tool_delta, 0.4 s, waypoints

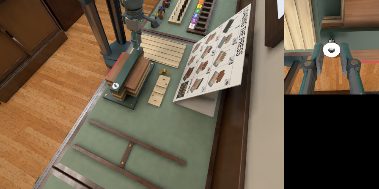R -41 419 485, 0 100 1, -39 0 -92, 26. Base. Camera 580, -4 89 45, 100 4 0

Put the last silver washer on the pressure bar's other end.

R499500520499501501474 B500500500
